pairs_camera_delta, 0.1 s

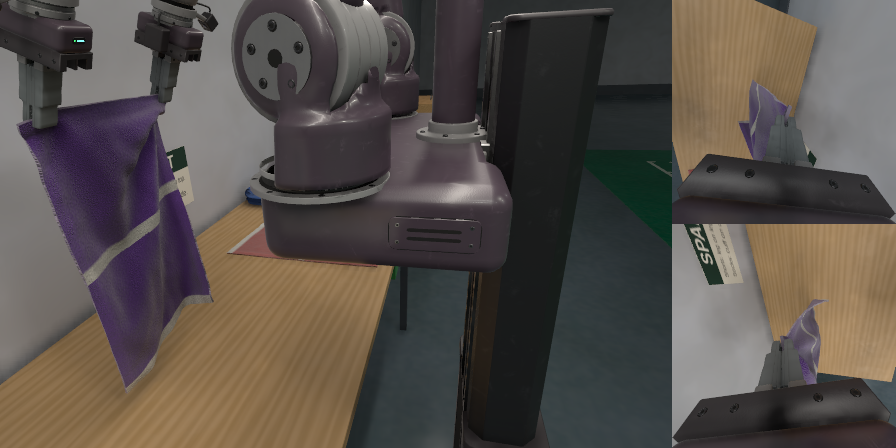R -310 -231 756, -32 83 45, 91 40 -8, 4. L -368 -135 530, -33 83 45, -92 -40 7, 3. Base. Camera 1401, -5 -92 -38

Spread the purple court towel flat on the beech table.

R: position x=+1 y=-1 z=+6 rotation rx=+0.0 ry=+0.1 rz=+0.1 grip=-3 | L: position x=+1 y=-1 z=+4 rotation rx=-0.2 ry=-0.1 rz=+0.0 grip=-1 | base forward=+1 left=-44 turn_left=-0.1
